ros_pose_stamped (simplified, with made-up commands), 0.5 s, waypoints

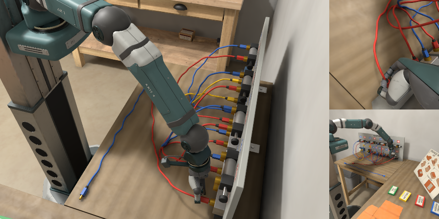R 672 -317 60, 29 -67 -68, 1 72 -70, 0, tips 18 39 103, 19 54 106, 7 45 62. Base. Camera 696 -740 874, -21 67 -71, 95 30 0
pose: {position: {x: 0.6720, y: -0.3168, z: 0.0605}, orientation: {x: -0.051, y: 0.916, z: -0.374, w: 0.137}}
gripper: {position: 0.0000}
thumb: {thumb_x: 0.0185, thumb_y: 0.0393, thumb_z: 0.1034}
index: {index_x: 0.0192, index_y: 0.0542, index_z: 0.1056}
middle: {middle_x: 0.0066, middle_y: 0.0454, middle_z: 0.0624}
base: {forward: 0.0000, left: 0.0000, turn_left: 0.000}

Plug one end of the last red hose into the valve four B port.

pose: {position: {x: 0.6861, y: -0.3195, z: 0.0629}, orientation: {x: -0.050, y: 0.915, z: -0.376, w: 0.140}}
thumb: {thumb_x: 0.0217, thumb_y: 0.0607, thumb_z: 0.0903}
index: {index_x: 0.0238, index_y: 0.0338, index_z: 0.0920}
middle: {middle_x: 0.0066, middle_y: 0.0454, middle_z: 0.0619}
base: {forward: 0.0001, left: 0.0000, turn_left: 0.000}
